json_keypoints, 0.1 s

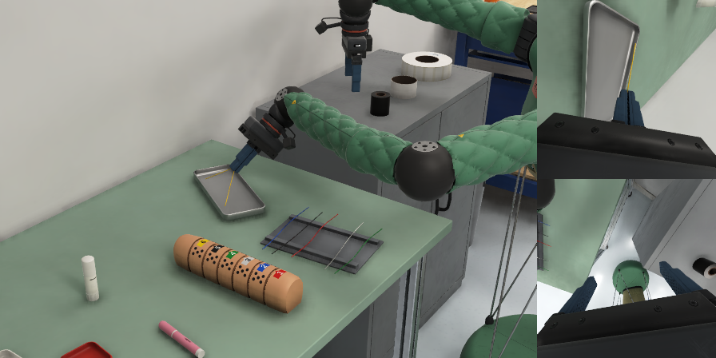R 636 -83 251, 0 0 -100, 0 -100 0, 110. L 943 72 83, 68 24 -69, 65 23 72, 1. Camera 938 1772 923, -4 -89 -46, -100 5 -1
{"right": {"points": [636.1, -83.3, 370.7, 635.8, -18.5, 250.6, 635.9, -148.5, 250.8]}, "left": {"points": [861.5, 42.2, 165.9, 950.0, 74.0, 90.7, 936.5, 69.2, 75.7]}}

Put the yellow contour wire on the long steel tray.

{"right": {"points": [636.4, -83.2, 370.6, 636.1, -18.5, 250.4, 636.1, -148.5, 250.7]}, "left": {"points": [860.8, 42.1, 149.1, 958.8, 77.2, 84.4, 926.4, 65.7, 48.4]}}
